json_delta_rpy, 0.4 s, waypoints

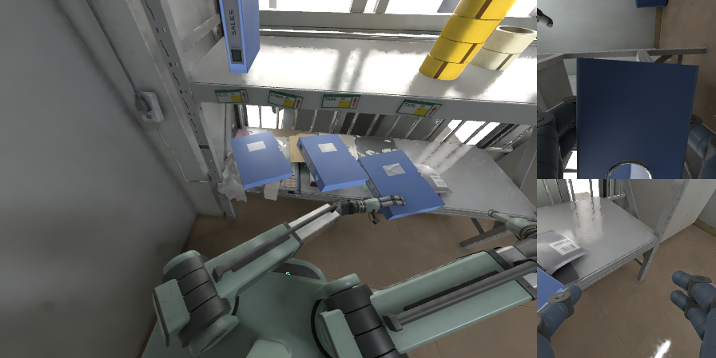R 384 -718 220, 58 -60 -55, -62 -76 18, 96, tips 0 -57 146, 12 56 147, -12 55 147. L 519 -491 38, 17 -98 4, 9 -3 -100, 72, tips 0 55 145, 12 -35 147, -12 -35 147. Camera 34 10 741, 61 10 -79, 15 -99 0

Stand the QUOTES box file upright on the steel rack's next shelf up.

{"right": {"position": {"x": 0.1, "y": 0.1, "z": -0.1}, "thumb": {"thumb_x": 0.0, "thumb_y": 0.5, "thumb_z": 0.0}, "index": {"index_x": 0.0, "index_y": -0.1, "index_z": 0.4}, "middle": {"middle_x": 0.0, "middle_y": -0.2, "middle_z": -0.1}}, "left": {"position": {"x": -1.4, "y": 0.8, "z": 35.8}, "grip": 0.55, "thumb": {"thumb_x": 0.0, "thumb_y": 0.1, "thumb_z": 0.0}, "index": {"index_x": 0.0, "index_y": 7.8, "index_z": 0.0}, "middle": {"middle_x": 0.0, "middle_y": -0.4, "middle_z": -0.1}}}
